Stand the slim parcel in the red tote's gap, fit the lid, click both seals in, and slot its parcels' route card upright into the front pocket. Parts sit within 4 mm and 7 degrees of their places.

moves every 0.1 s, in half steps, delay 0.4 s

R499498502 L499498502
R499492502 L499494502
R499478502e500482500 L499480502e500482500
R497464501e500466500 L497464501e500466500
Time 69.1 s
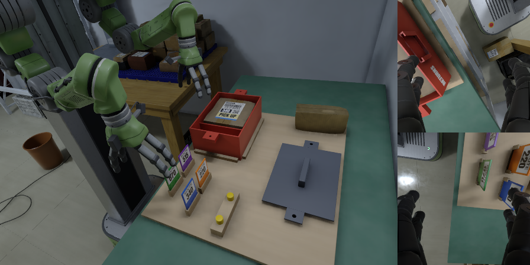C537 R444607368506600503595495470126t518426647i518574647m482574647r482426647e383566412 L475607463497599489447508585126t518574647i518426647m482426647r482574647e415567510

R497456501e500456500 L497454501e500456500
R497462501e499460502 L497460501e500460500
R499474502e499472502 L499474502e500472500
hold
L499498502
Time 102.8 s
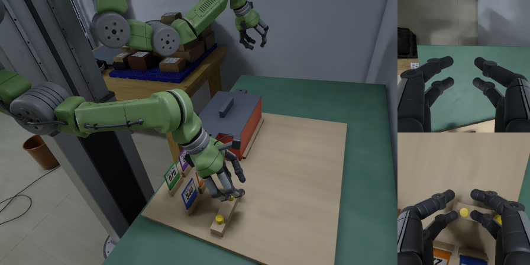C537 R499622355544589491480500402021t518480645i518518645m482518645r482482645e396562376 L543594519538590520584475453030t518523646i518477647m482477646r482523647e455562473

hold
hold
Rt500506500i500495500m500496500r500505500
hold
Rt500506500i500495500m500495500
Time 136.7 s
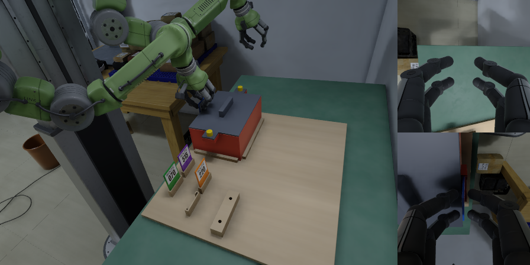C537 R482608437515594531410500544017t518483647i518516647m482515646r482483646e405570389 L543594519538590520584475453030t518523646i518477647m482477646r482523647e454560472

hold
R497494501
R497484501
R498472499
R498462499
R495456497
R481456485503500499500
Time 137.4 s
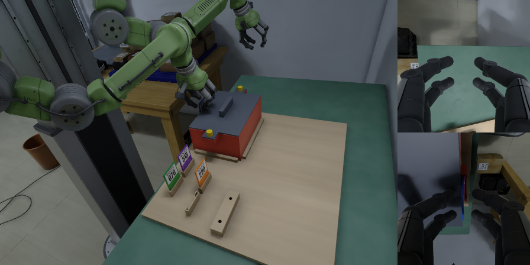C537 R482607437515594531410500544024t518480647i518520647m482520646r482480646e405570389 L543594519538590520584475453030t518523646i518477647m482477646r482523647e454560472

R463460469504500498500
R444468451507500497500
R431472441508500496500
R430476440509500497500
R438478445507500497500e431498474
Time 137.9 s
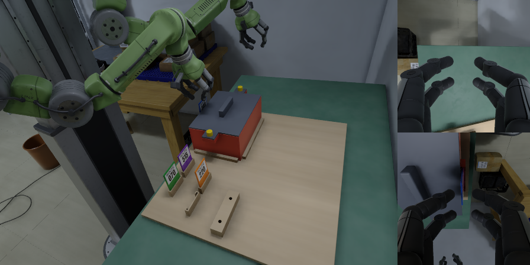C537 R480597435516594532410500544024t518480647i518520647m482520646r482480646e405568389 L544594519538590520584475453030t518523646i518477647m482477646r482523647e454560472

R453486459506500499500e445494481 Le503506502
R469490475e463496490
R483498486e483500496
R494498494500498500500e496498499
Re500500500
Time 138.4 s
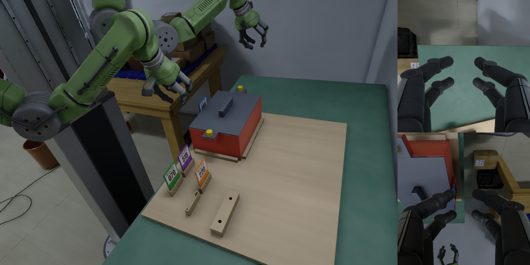C537 R466591423519591537410501544024t518480647i518520647m482520646r482480646e388569381 L543594519538590520584475453030t518523646i518477647m482477646r482523647e454560472

hold
hold
hold
hold
hold
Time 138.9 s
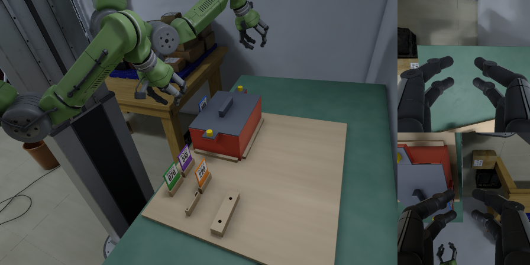C537 R462590419519590539410500543024t518480647i518520647m482520646r482480646e383568379 L543594519538590520584475453030t518523646i518477647m482477646r482523647e454561473

hold
hold
hold
hold
hold
